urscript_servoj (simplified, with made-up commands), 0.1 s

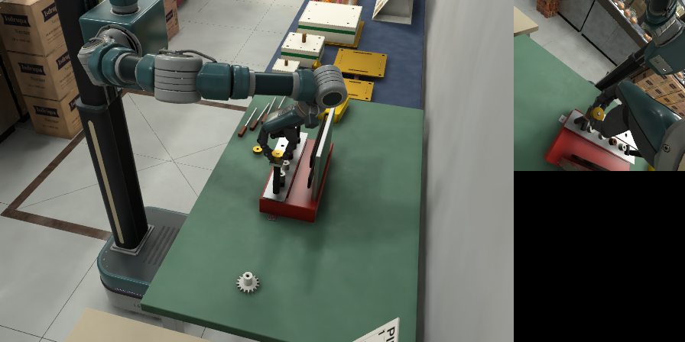R joints 109 32 -118 63 -51 115 27, 541 -231 195, 1 1 -100, -100 -1 -1, 20, tips 17 29 124, 25 63 125, 6 65 125, -10 41 57, -22 41 52. Torso joints 643. Base. Camera 733 -1131 918, -20 74 -65, 96 27 1
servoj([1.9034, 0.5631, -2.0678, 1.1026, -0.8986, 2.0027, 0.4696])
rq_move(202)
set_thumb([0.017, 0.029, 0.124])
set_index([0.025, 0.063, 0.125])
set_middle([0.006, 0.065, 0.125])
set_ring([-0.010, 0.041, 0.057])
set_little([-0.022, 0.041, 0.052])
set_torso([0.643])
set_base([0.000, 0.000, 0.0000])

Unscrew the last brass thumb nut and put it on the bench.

servoj([1.9823, 0.5090, -2.1631, 1.2383, -1.0753, 1.9965, 0.0501])
rq_move(242)
set_thumb([0.018, 0.061, 0.110])
set_index([0.022, 0.047, 0.119])
set_middle([0.005, 0.049, 0.118])
set_ring([-0.011, 0.042, 0.057])
set_little([-0.022, 0.042, 0.051])
set_torso([0.642])
set_base([0.000, 0.000, 0.0004])
